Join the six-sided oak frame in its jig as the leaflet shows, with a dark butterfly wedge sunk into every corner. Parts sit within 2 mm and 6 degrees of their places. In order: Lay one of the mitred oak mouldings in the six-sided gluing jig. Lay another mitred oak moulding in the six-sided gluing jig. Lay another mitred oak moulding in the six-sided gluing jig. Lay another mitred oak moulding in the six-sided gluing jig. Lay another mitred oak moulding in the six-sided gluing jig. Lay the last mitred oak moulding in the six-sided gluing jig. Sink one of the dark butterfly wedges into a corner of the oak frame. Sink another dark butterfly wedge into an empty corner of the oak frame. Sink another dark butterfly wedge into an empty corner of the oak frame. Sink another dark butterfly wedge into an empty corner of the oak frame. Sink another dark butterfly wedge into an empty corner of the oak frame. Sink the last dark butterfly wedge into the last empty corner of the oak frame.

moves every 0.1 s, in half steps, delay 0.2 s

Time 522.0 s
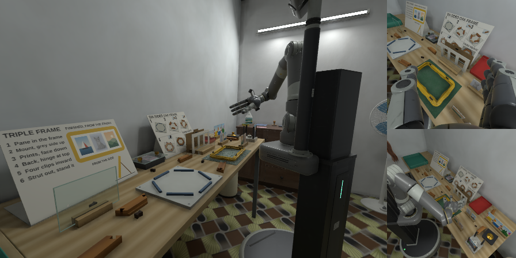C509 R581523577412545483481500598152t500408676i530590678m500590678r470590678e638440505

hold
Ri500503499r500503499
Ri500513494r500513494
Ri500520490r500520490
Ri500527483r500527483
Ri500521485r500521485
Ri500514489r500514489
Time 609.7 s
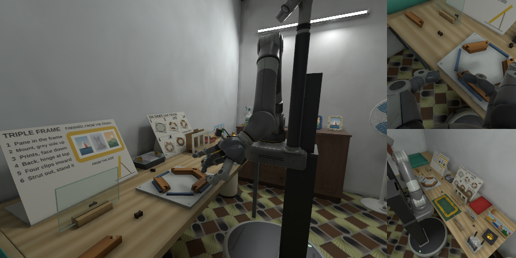C509 R511571401426567489480494598047t500464658i530625657m500534660r470624657e586445463

R499500502500502500500
hold
hold
R498500499
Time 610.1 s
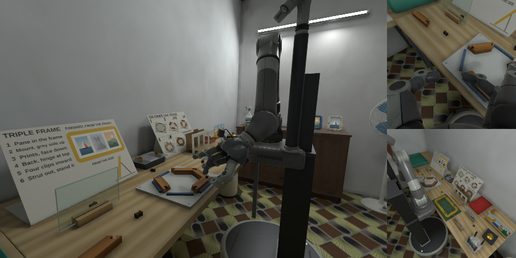C509 R512570398427567487477494597047t500464658i530625657m500534660r470624657e584445463

R489500495498492499500
R479502488496484498500
R465502479496476500500
R456502471495472502500
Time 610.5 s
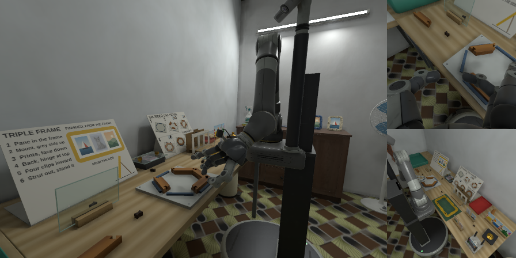C509 R511571397427567483473495596047t500464658i530625657m500534660r470624657e584445463

R448500465494468504500
R443498462495466506500
R437498455494466508500
R430498443495464506500
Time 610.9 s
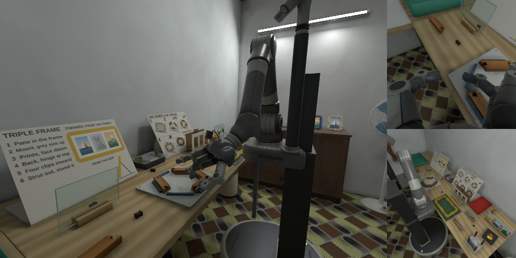C509 R501571390432565466453497588047t500464658i530625657m500534660r470624657e578446464

R423500433496462503500
R418504426498462495500
R415508423504464486500
R416512425509470485500
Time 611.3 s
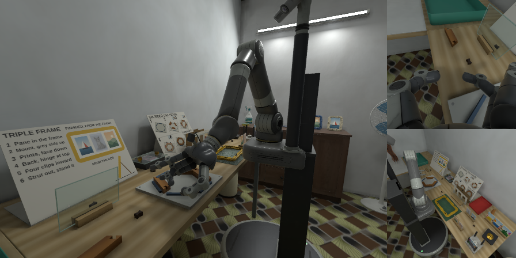C509 R485571376441562448432497573047t500464658i530625657m500534660r470624657e564452465

R419514427514476484500
R427516430518486491500
R436516435519496498500e495562412
R441516437521502503500
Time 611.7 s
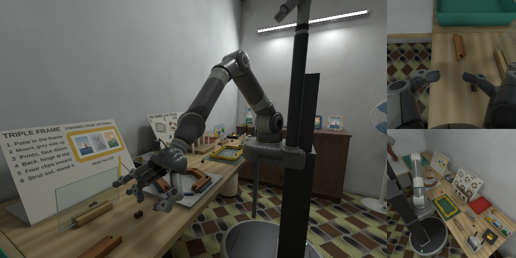C509 R467575360460572444419500558047t500464658i530625657m500534660r470624657e547464461

R439514441525504507500
R446508441525504507500
R458504449522502506500
R466502460519500502500
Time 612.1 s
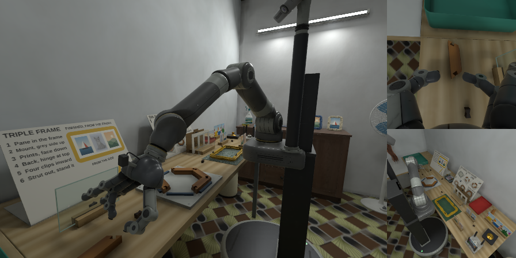C509 R454579347459581458419489557047t500464658i530625657m500534660r470624657e547480441

R472502469515498501500
R483502479512498499500
R493500492
hold
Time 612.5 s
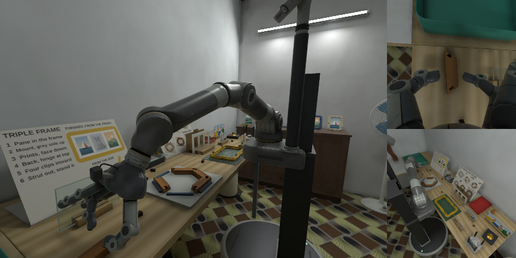C509 R447580339459586469419481555047t500464658i530625657m500534660r470624657e545499429

R500498500
hold
R499504502
R496514503
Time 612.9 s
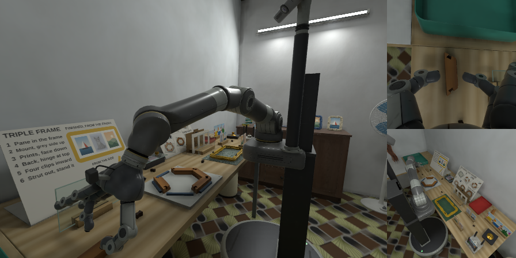C509 R446580339459586470419480555047t500464658i530625657m500534660r470624657e544504428

R491526505502500501500
R491532505
R494530504
R496522503
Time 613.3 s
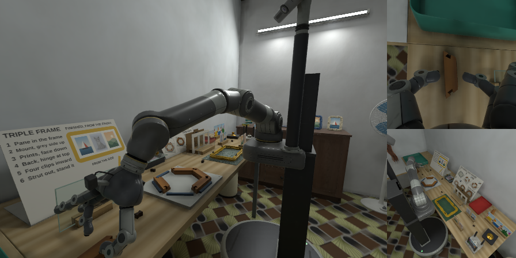C509 R445584340459586471419480554047t500464658i530625657m500534660r470624657e543506428

R496518503
R496514503
R499508502
R500502500
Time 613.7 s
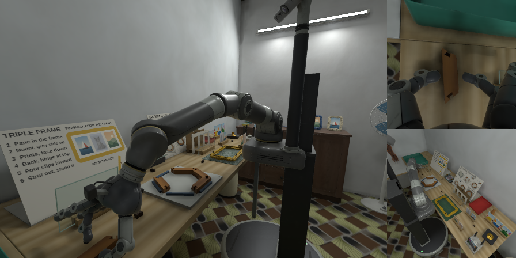C509 R444589340459586471419480554047t500464658i530625657m500534660r470624657e542509428

hold
hold
Rt500506500m500493500
Rt500511500m500488500
Rm500488500
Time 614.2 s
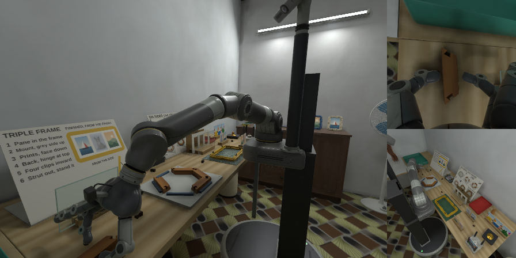C509 R444590340459586471419480554047t500464658i530625657m500534660r470624657e542509428

Rt500512500m500490500
Rm500495500
Rt500498499m500497498
Rt500498497i500497503m500493496r500497503
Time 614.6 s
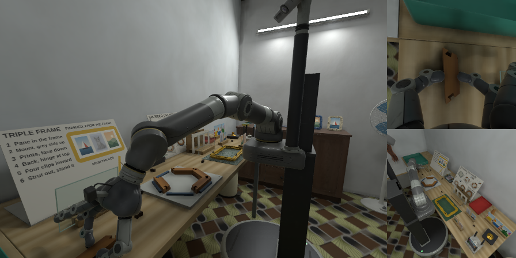C509 R444590340459586470419480554026t500474659i530625657m500523661r470624657e542509428

Rt500499497i500494505r500494505
Rt500504498i500492507m500491497r500492506
Rt500506498i500492506r500493506
Ri500492506r500492506
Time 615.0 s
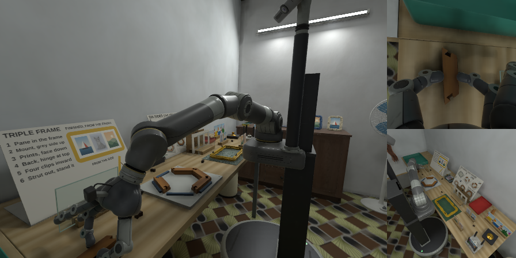C509 R444590340459586471419480554027t500472657i530620661m500521659r470620661e542509428

Rt500504499i500493505m500495499r500492506
Ri500493505r500495503
hold
Rm500493497e493496510
